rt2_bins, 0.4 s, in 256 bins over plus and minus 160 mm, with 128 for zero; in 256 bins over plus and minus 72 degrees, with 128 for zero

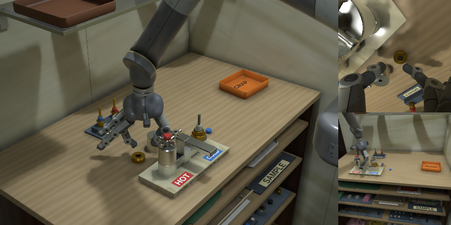R 691 33 69, 9 -8 -99, 73 69 1, 39, tips 0 -33 176, 30 124 157, 0 29 178, -30 125 157. Camera -88 923 860, 53 -68 -51, -79 -61 0

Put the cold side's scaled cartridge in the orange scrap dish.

0 92 91 177 109 108 125 220 128 133 127 128 128 128 128 121 126 128 127 128
